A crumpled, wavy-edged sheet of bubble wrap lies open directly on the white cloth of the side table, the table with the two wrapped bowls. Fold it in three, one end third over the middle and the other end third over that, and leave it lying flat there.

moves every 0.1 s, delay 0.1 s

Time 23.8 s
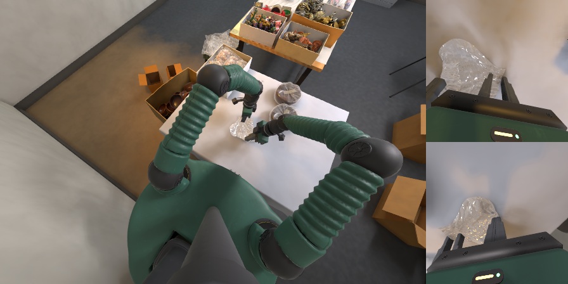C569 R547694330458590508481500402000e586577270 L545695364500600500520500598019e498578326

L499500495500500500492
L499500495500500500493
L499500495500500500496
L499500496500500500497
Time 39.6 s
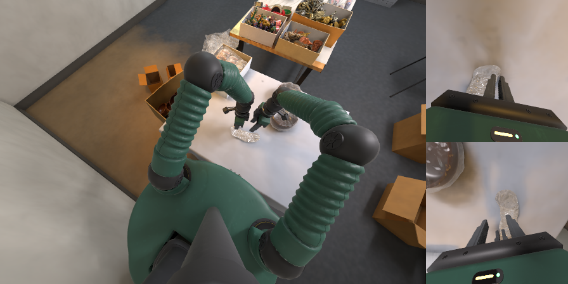C569 R554677343482598503480500402062e570570274 L533688349502600500519500598024e490561317

R516474496499500496524 L487458503500500498540
R517473496499500495500 L483457504499500499530
R517475496499500495522 L479459506499500500540
R515478496499500495500 L478464506499500500530
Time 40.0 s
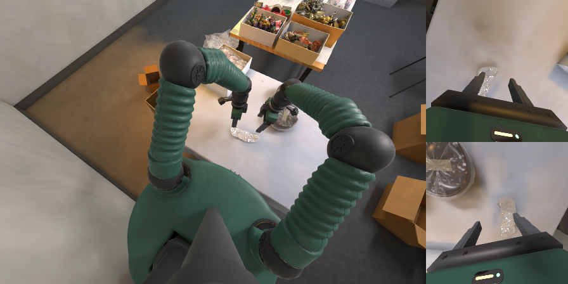C569 R562667342488599502480500402099e569565270 L526671351504600500519499598078e480552310

R513482496499500495511 L479471504500500500532
R510487497499500496500 L484479503
R506491498 L489486503
R503496499499500499500 L495493501
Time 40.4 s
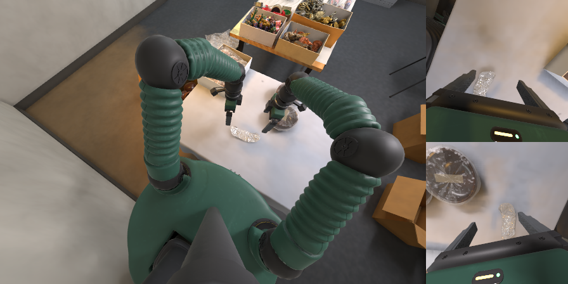C569 R566661342494600501480500402110e568562269 L520662353504600500519499598110e474547306

L499497500
hold
hold
R500498498
hold
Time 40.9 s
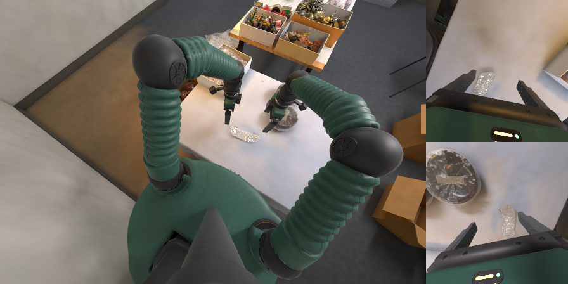C569 R566661342494600500480499402110e568563269 L519661353504600500519499598110e474547305

L505501498500500501492
L515507496
L524515494500500501492
L530522492500500502500
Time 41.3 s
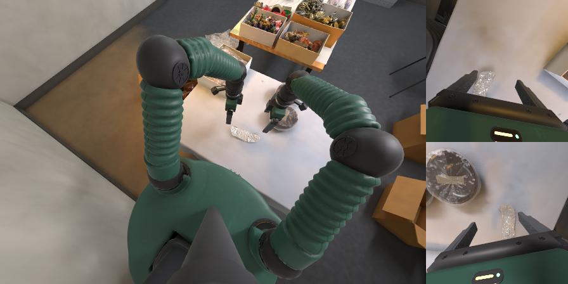C569 R566661341494600500480499402110e568562269 L523664352503600500519500598097e478550308

L531528491501500502492
R500499499 L529533491
L523533492501500500492
L517530494
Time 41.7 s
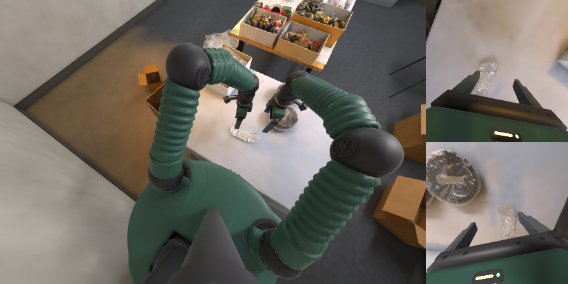C569 R566661341494600500480499402110e568562269 L534675350500600500519500598089e486556313

L511526494501500500492
L506524493
L502522493500500500492
L500519494
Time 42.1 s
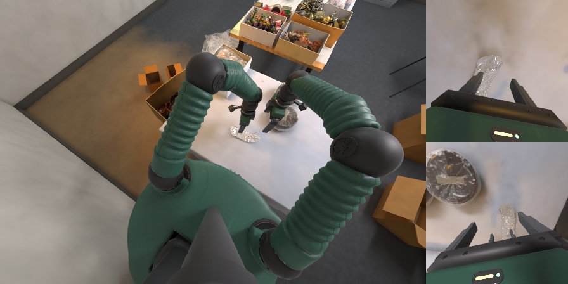C569 R566661341494600500480499402110e568562269 L540689347500600500519500598066e495564317

L499515496500500499492
L499513497
L499508498501500500492
L499504499
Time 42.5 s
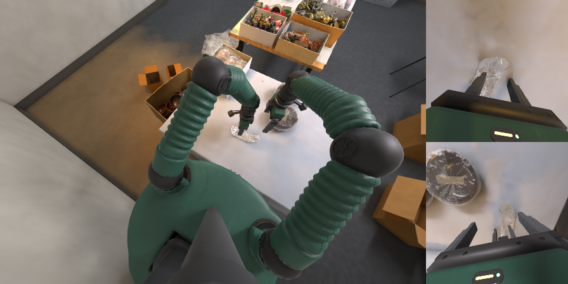C569 R566661341494600500480499402110e568562269 L540695346500600500519500598051e497567318

L500501501500500500492
L500496501
L502489501501500500492
L506480499
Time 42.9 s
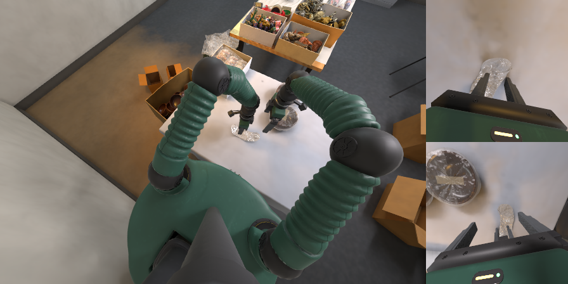C569 R566662341494600500480499402110e568563269 L540694346500600499519501598035e496566317

L511481496501500500492
L513492493
L511505493500500500492
L506512495
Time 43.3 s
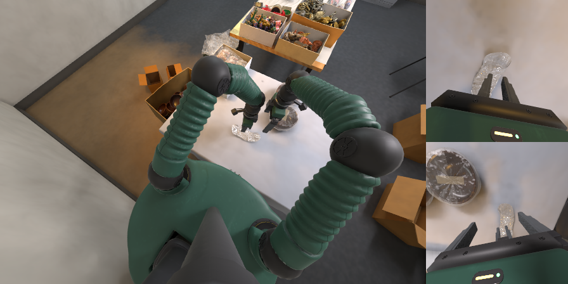C569 R566661342494600500480499402110e568562269 L544689344500600500519500598019e498565316

L501514496500500500493
L499513497
L499509497500500499496
hold
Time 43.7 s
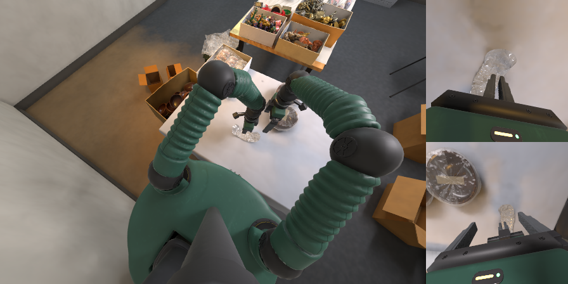C569 R566661341494600500480499402110e568562269 L545695343500600500519500598004e500568317

L499501500500500500497
L499496500
L499487502
L498477503
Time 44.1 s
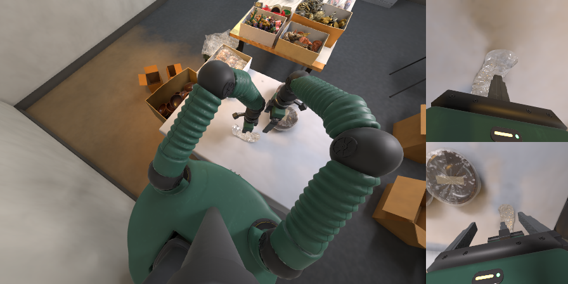C569 R566661342494600500480499402110e568563269 L545695343500600500519500598000e500568317

L495470505
L491467507
L492473507
L496486503
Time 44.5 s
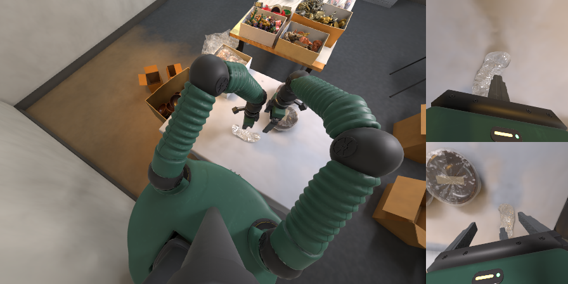C569 R566661341494600500480499402110e568562269 L543682346500600500519500598000e493560314

L499496500
hold
hold
L493492502500500499540
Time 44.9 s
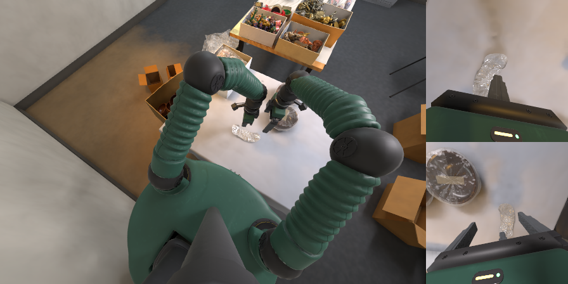C569 R566661341494600500480499402110e567562269 L542680346500600500519500598000e493560313

L486485504500500499540
L478478506500500498540
L472473507500500498540
L466469509500500499540
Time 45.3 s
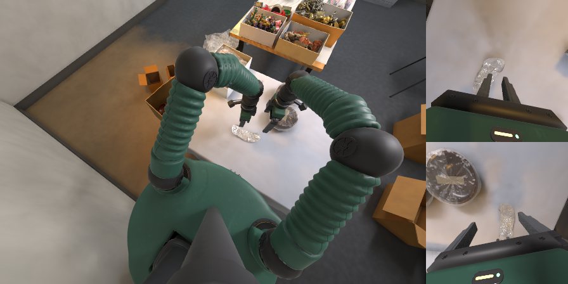C569 R566661341494600500480499402110e567562269 L535674348502600500519499598042e484554311

L464469510499500499540
L467473509499500499540
L473478507500500500532
L485487503
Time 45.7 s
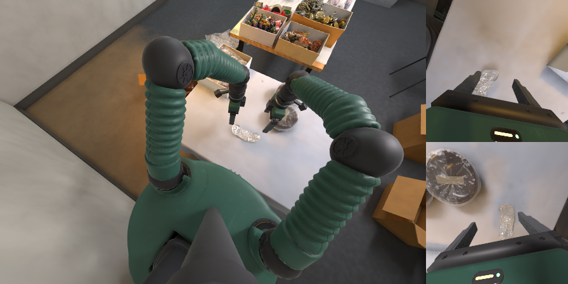C569 R566661341494600500480499402110e568563269 L522662352504600500519499598100e474547305

L495494501
hold
hold
hold
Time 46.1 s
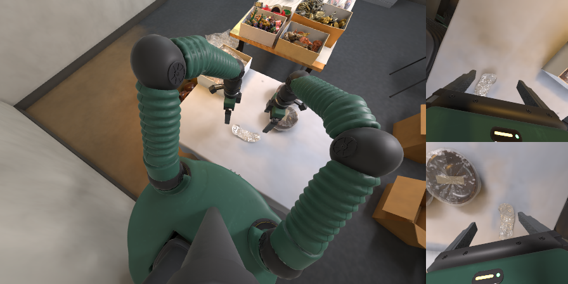C569 R566661341494600500480499402110e568563269 L519660353504600500519499598110e474547305

hold
hold
hold
hold
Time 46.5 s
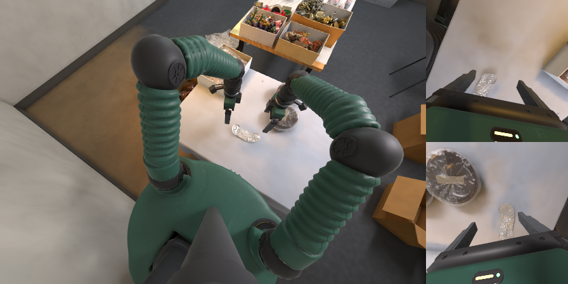C569 R566661341494600500480499402110e568563269 L519660353504600500519499598110e474547305

hold
hold
hold
